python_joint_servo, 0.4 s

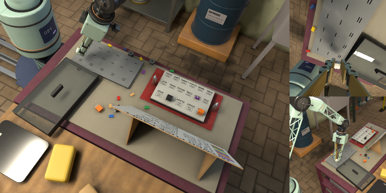R joints 13 27 116 -12 61 158, 530 -183 963, -41 -9 -91, 29 -96 -3, 21. Torso joints 26. Base. Camera 1022 -716 1800, -16 47 -87, 89 44 8
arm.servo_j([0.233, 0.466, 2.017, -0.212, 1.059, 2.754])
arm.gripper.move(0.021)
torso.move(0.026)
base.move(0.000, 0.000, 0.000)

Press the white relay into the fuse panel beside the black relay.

arm.servo_j([0.145, 0.527, 1.888, -0.322, 1.158, 2.290])
arm.gripper.move(0.000)
